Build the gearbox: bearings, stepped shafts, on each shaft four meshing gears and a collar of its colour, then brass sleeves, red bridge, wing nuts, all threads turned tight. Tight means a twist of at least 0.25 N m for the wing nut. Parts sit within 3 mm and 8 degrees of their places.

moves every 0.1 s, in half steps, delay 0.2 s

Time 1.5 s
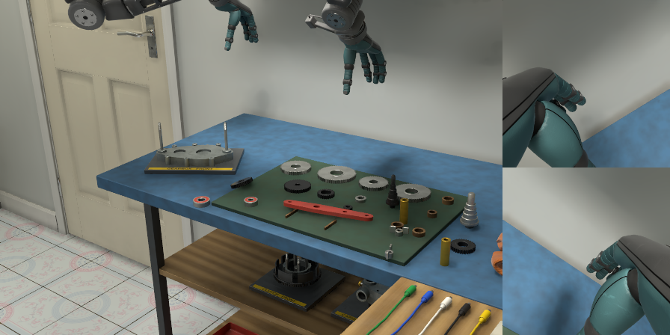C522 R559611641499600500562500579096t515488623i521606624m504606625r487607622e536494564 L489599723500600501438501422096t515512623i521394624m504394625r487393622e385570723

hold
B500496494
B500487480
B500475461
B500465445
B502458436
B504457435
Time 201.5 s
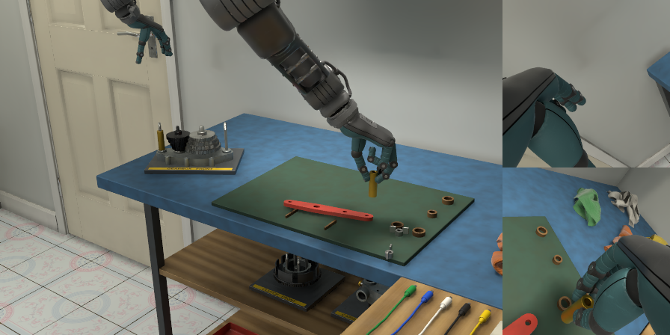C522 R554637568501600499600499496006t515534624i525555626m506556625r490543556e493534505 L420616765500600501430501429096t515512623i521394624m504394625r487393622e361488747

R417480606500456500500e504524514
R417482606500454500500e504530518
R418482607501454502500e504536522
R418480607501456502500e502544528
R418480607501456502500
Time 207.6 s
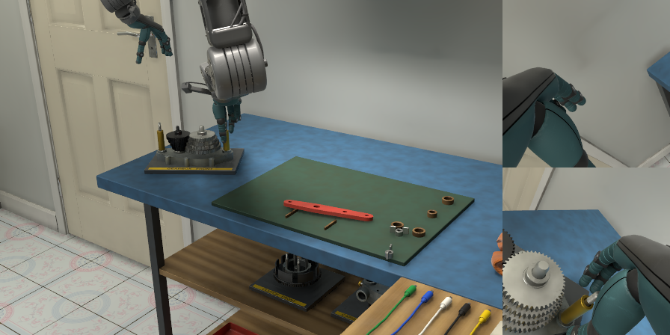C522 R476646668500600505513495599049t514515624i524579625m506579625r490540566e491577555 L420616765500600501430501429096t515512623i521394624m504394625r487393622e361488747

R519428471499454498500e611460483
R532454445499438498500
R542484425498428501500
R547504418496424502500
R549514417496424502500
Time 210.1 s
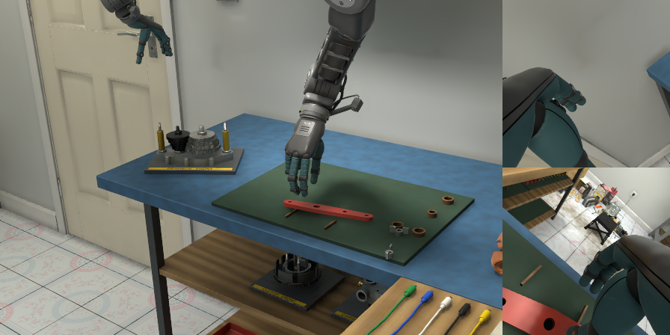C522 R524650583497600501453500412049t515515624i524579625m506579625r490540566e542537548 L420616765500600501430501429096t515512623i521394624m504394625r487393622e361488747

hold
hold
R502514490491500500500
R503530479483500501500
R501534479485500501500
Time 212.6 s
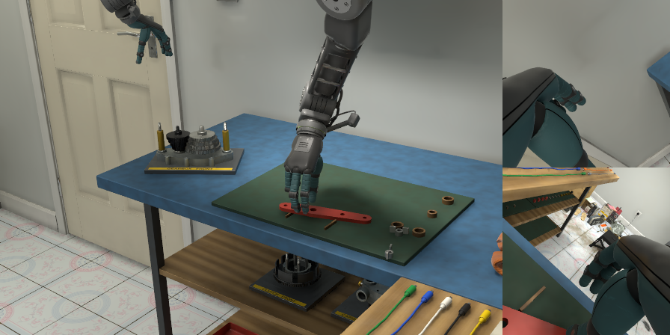C522 R523654573497600493458492410048t515516625i524579625m506579625r490540566e541539547 L420616765500600501430501429096t515512623i521394624m504394625r487393622e361488747

hold
R515508513505494502500
R528516527508490503500
R534520535510488502500
R528522531510490502500
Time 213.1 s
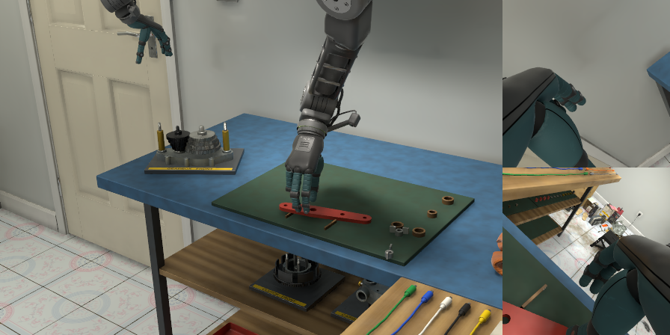C522 R524655575497600495460494409049t515515624i524579625m506579625r490540566e541539547 L420616765500600501430501429096t515512623i521394624m504394625r487393622e361488747

R518524520
R511526508e501512521
R504526503
R501524502
R498516501
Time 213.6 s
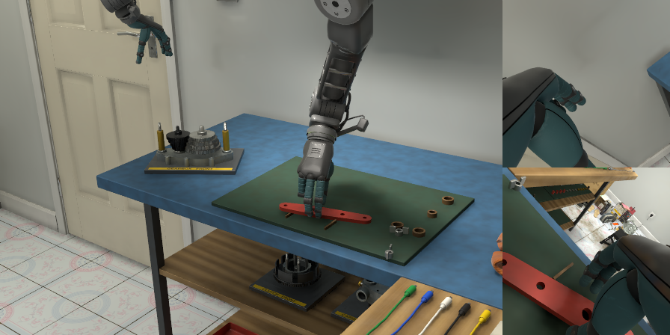C522 R529660580496600499465498406049t515515624i524579625m506579625r490540566e541542553 L420616765500600501430501429096t515512623i521394624m504394625r487393622e361488747

hold
R499506498
hold
hold
R497506499500500500500t501504500i500495500m500495500
R497506499502500499500
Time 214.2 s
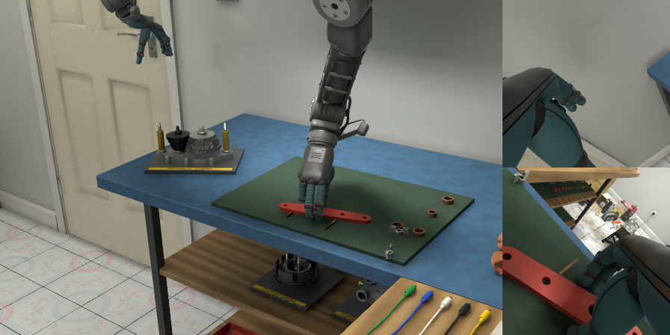C522 R530663581496600500465499406048t514516624i524579625m506579625r490540566e541544554 L420616765500600501430501429096t515512623i521394624m504394625r487393622e361488747

R496506497502500499500i500495500m500495500
Rt501504500i500495500m500495500
Rt500504500i500495500m500495500
Rt500499500m500495500
Ri500495500m501500500
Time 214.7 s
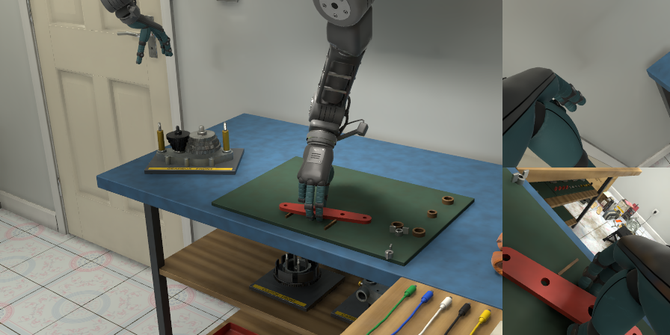C522 R530663580497600501465500406041t515517624i524576625m506572625r490540566e541543554 L420616765500600501430501429096t515512623i521394624m504394625r487393622e361488747

Ri500495500m500501500
Rt500501500i500499500m500499500
Rt501512499i499495499m500493498r500500499
Rt502523496i499490498m500489497r500500497
Rt503530493i498485497m499487495
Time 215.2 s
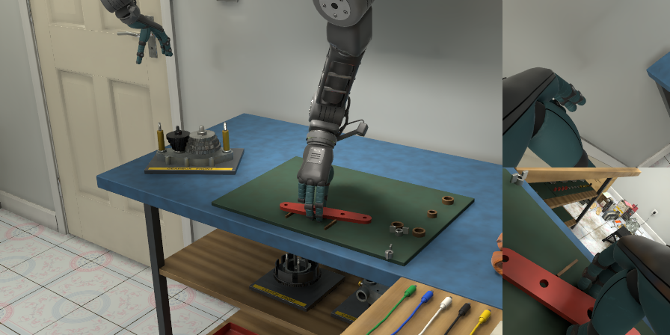C522 R530663580497600501465500406041t515516624i524575626m506569625r490540566e541543554 L420616765500600501430501429096t515512623i521394624m504394625r487393622e361488747

Rr500500497
R498506496t502527492i499490498m499483494r500500497
hold
R498490496r500500497
R498464496498504501500t502528492m500484494r500501497
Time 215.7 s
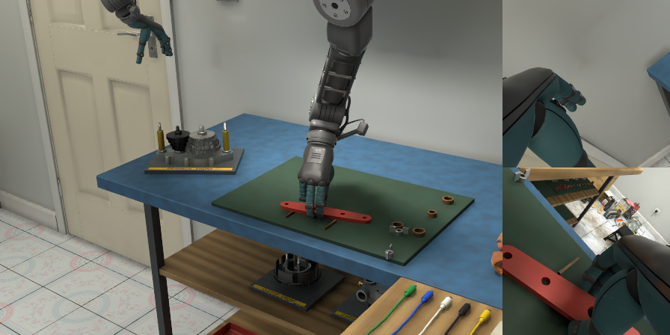C522 R530663581497600502465501406031t515521624i523568624m506567625r490541561e541543554 L420616765500600501430501429096t515512623i521394624m504394625r487393622e361488747

R491436509500518500500
R482418526500542500500i499490497r500501497
R462422547500562500500
R449438564498570501500
R439456576498570501500r500501499
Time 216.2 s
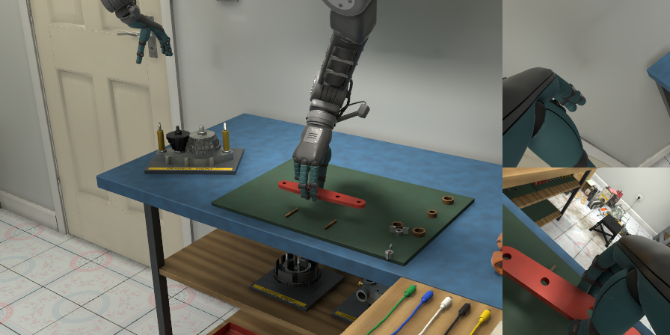C522 R527651584497600502448501415031t515521624i523568625m507567625r490542557e542538548 L420616765500600501430501429096t515512623i521394624m504394625r487393622e361488747

R433466583498570501500e499506507
R433472583500570500500e499508507
R433474583500570500500e496510506
R432474581500570500500
R433474583500570500500
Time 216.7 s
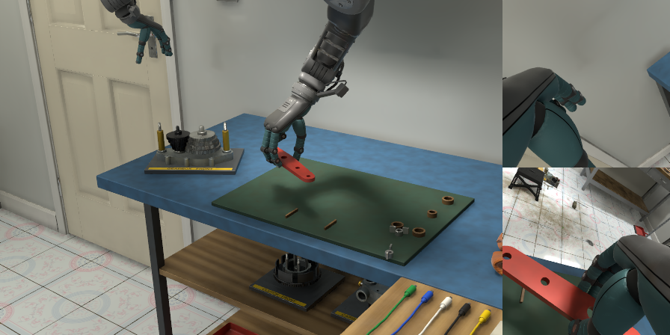C522 R512640603499600502408500460031t515521624i523568625m507567625r490543556e542537547 L420616765500600501430501429096t515512623i521394624m504394625r487393622e361488747

R433474583500570500500
R434474585500570500500
R431474584501570502500
R433476583501570502500
R433476583500570500500
